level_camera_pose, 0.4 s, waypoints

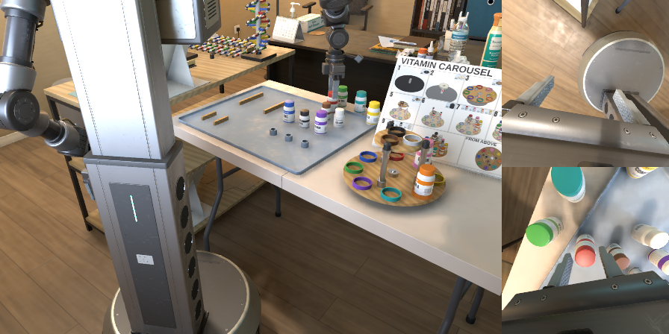R 293 569 1484, 0 100 0, 6 0 -100, 49. L -507 789 1140, 4 100 8, 95 -2 -30, 110. Base. Camera 1373, -2 51 86, 100 3 0
R573642621500600500506500400049 L373697535504600508595498470110 B500500500

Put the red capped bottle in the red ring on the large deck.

R573642621501600501506501400028
